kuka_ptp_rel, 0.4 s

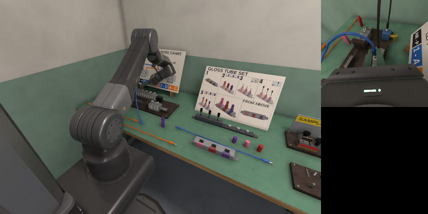R joints -11 71 42 59 88 -115, 666 274 114, -32 81 -49, 93 37 0, 10. Torso joints 489. Base. Camera -140 -344 562, 72 43 -54, 50 -87 -2

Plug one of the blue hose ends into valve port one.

PTP_REL {A1 0.10, A2 -0.04, A3 0.11, A4 -0.03, A5 0.04, A6 -0.10}
GRIP(0.2)
